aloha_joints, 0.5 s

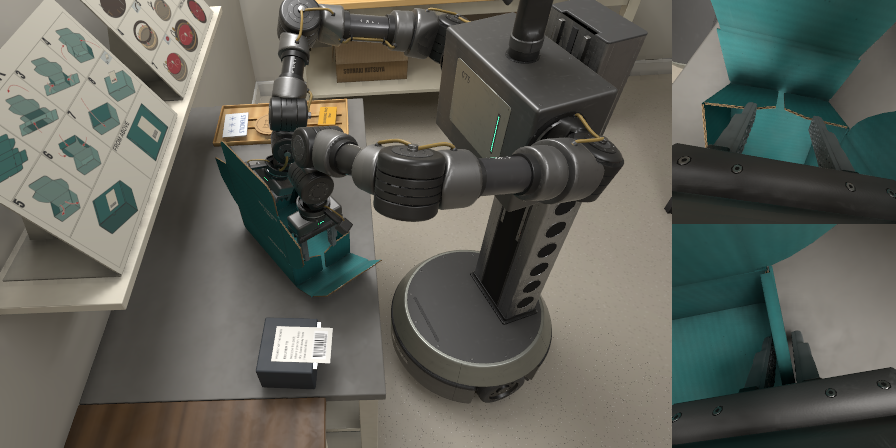R joints 105 17 -125 97 -52 -14 -32, 627 -151 28, 44 2 -90, 31 -94 13, 19. L joints 108 7 -112 91 -70 18 99, 536 72 87, 1 -1 -100, 96 28 1, 62. Torso joints 637. Base. Camera 676 764 943, -17 -65 -74, -95 32 -6
[1.892, 0.130, -1.953, 1.580, -1.222, 0.312, 1.727, 0.56, 1.835, 0.292, -2.180, 1.692, -0.904, -0.251, -0.551, 0.18, 0.637, 0.000, 0.000, 0.000]

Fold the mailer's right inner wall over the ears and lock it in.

[1.872, 0.124, -1.965, 1.570, -1.213, 0.305, 1.719, 0.58, 1.800, 0.285, -2.195, 1.680, -0.877, -0.310, -0.550, 0.18, 0.635, 0.000, 0.000, 0.000]
